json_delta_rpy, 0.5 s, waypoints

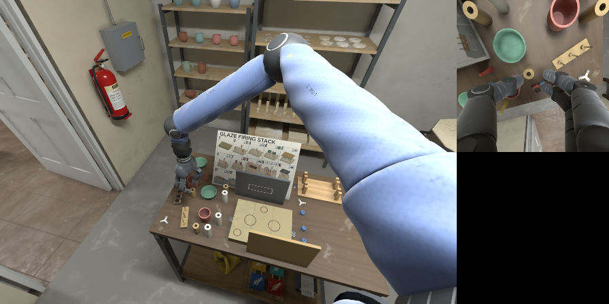R 778 4 111, -1 -1 -100, -64 77 0, 35, tips 0 -29 176, 15 28 178, -15 28 178. Base. Camera 140 -24 906, 71 -18 -69, -25 -97 0

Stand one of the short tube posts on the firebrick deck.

{"arm": {"position": {"x": 0.7, "y": 0.1, "z": -13.2}, "rotation": {"roll": 0.4, "pitch": -0.5, "yaw": 0.2}, "thumb": {"thumb_x": 0.0, "thumb_y": -0.3, "thumb_z": 0.1}, "index": {"index_x": 0.0, "index_y": -0.1, "index_z": 0.1}, "middle": {"middle_x": 0.0, "middle_y": -0.1, "middle_z": 0.1}}}
